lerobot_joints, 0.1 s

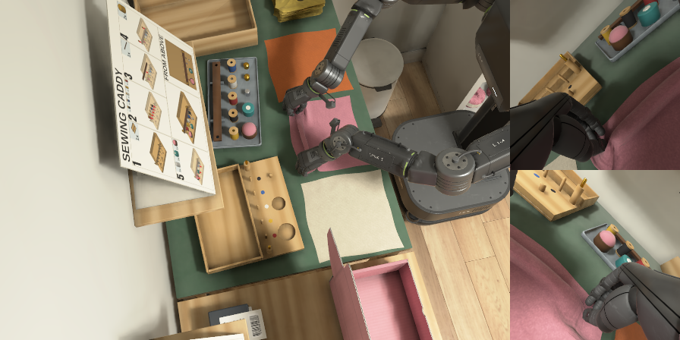R joints 95 17 -117 68 -112 48 -113, 681 -84 13, 0 0 -100, 100 -1 0, 3, tips 13 32 104, 17 48 105, 3 47 105, -10 48 102, -23 50 92. L joints 91 21 -109 67 65 -50 61, 686 102 13, 1 0 -100, -100 1 -1, 3, tips 12 -31 104, 18 -47 105, 3 -47 105, -11 -48 102, -23 -50 92. Torso joints 612. Base. Camera 893 640 1458, -3 -36 -93, -98 20 -4
{"right_j1.pos": 95.5, "right_j2.pos": 17.1, "right_j3.pos": -116.8, "right_j4.pos": 67.7, "right_j5.pos": -111.7, "right_j6.pos": 47.9, "right_j7.pos": -112.9, "right_grip.pos": 4, "right_thumb_x.pos": 12.6, "right_thumb_y.pos": 31.5, "right_thumb_z.pos": 103.9, "right_index_x.pos": 17.2, "right_index_y.pos": 47.6, "right_index_z.pos": 105.2, "right_middle_x.pos": 2.9, "right_middle_y.pos": 47.4, "right_middle_z.pos": 104.9, "right_ring_x.pos": -10.4, "right_ring_y.pos": 48.4, "right_ring_z.pos": 102.5, "right_little_x.pos": -23.3, "right_little_y.pos": 50.2, "right_little_z.pos": 92.1, "left_j1.pos": 91.5, "left_j2.pos": 20.8, "left_j3.pos": -109.4, "left_j4.pos": 67.4, "left_j5.pos": 64.7, "left_j6.pos": -49.8, "left_j7.pos": 61.4, "left_grip.pos": 4, "left_thumb_x.pos": 12.1, "left_thumb_y.pos": -31.4, "left_thumb_z.pos": 104.3, "left_index_x.pos": 18.1, "left_index_y.pos": -47.2, "left_index_z.pos": 105.2, "left_middle_x.pos": 3.1, "left_middle_y.pos": -47.5, "left_middle_z.pos": 105.2, "left_ring_x.pos": -10.6, "left_ring_y.pos": -48.3, "left_ring_z.pos": 102.4, "left_little_x.pos": -22.9, "left_little_y.pos": -49.9, "left_little_z.pos": 92.1, "t1.pos": 612.0, "forward.pos": 0.0, "left.pos": 0.0, "turn_left.pos": 0.0}

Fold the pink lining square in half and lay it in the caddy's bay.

{"right_j1.pos": 95.5, "right_j2.pos": 17.1, "right_j3.pos": -116.8, "right_j4.pos": 67.9, "right_j5.pos": -111.7, "right_j6.pos": 48.0, "right_j7.pos": -112.8, "right_grip.pos": 14, "right_thumb_x.pos": 13.5, "right_thumb_y.pos": 25.2, "right_thumb_z.pos": 104.9, "right_index_x.pos": 17.2, "right_index_y.pos": 53.0, "right_index_z.pos": 106.2, "right_middle_x.pos": 3.3, "right_middle_y.pos": 49.5, "right_middle_z.pos": 104.9, "right_ring_x.pos": -10.4, "right_ring_y.pos": 50.0, "right_ring_z.pos": 102.4, "right_little_x.pos": -23.3, "right_little_y.pos": 51.7, "right_little_z.pos": 92.1, "left_j1.pos": 91.5, "left_j2.pos": 20.6, "left_j3.pos": -109.3, "left_j4.pos": 67.2, "left_j5.pos": 64.9, "left_j6.pos": -49.8, "left_j7.pos": 61.2, "left_grip.pos": 8, "left_thumb_x.pos": 13.1, "left_thumb_y.pos": -28.9, "left_thumb_z.pos": 104.2, "left_index_x.pos": 18.2, "left_index_y.pos": -50.4, "left_index_z.pos": 105.4, "left_middle_x.pos": 3.6, "left_middle_y.pos": -49.2, "left_middle_z.pos": 105.4, "left_ring_x.pos": -10.6, "left_ring_y.pos": -49.9, "left_ring_z.pos": 102.4, "left_little_x.pos": -22.8, "left_little_y.pos": -51.5, "left_little_z.pos": 92.1, "t1.pos": 611.8, "forward.pos": 0.2, "left.pos": 0.0, "turn_left.pos": 0.0}
